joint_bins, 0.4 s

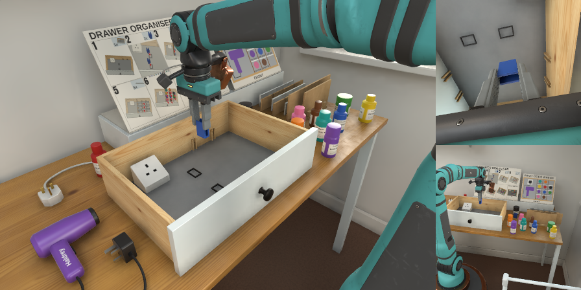R joints -18 -11 112 -1 78 79, 520 149 161, 1 -1 -100, 87 49 0, 29. Base. Camera -120 281 500, 82 -22 -53, -29 -96 -4

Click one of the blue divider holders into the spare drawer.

119 132 149 128 102 138 45 128 128 128
